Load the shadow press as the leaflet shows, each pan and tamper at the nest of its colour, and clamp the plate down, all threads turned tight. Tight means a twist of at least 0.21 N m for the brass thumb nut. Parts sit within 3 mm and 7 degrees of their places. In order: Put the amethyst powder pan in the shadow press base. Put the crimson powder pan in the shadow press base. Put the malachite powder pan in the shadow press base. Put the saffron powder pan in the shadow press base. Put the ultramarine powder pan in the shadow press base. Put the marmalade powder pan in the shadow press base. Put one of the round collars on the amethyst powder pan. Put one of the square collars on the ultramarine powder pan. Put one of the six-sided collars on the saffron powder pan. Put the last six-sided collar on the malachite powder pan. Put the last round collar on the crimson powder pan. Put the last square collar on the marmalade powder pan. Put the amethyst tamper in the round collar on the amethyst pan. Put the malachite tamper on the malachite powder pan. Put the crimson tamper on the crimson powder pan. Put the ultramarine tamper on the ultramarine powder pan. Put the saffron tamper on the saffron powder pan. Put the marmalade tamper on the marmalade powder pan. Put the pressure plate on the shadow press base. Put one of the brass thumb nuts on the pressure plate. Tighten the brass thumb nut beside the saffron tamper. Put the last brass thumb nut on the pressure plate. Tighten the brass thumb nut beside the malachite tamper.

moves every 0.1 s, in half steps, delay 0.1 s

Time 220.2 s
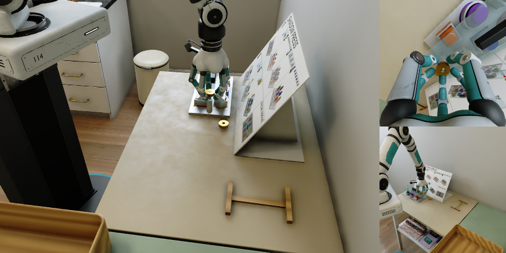C539 R513636462500600500600500497036t500474646i525492647m515521647r485521647l475492647e455490455

R497498501500400500500
R498498499498400499500
R498498499498400499500
R497498501500400500500
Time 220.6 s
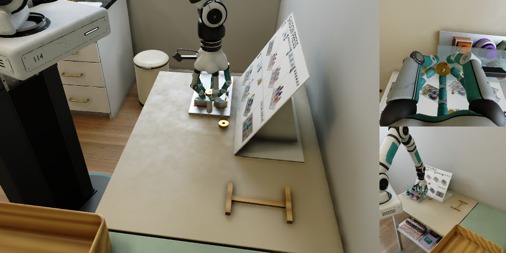C539 R513636462501600500574500568036t500474646i525492647m515521647r485521647l475492647e455490455

R498498499500402500500
R496498498500402500500
R496498498500400500500
R498498499500400500500
